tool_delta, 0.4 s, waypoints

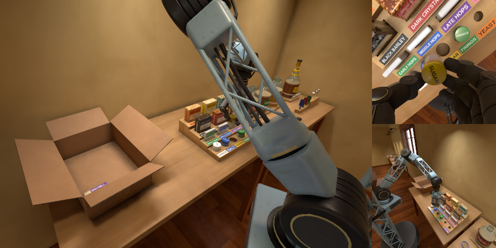R 258 489 831, 0 100 -1, 99 0 -15, 25, tips 0 -26 176, 30 24 178, 0 23 178, -30 21 177. Base. Camera 667, 3 54 84, 100 -5 0

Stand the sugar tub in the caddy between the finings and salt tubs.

R510525574499501506485t500507498i500495499m500494498r500500500 B500500500
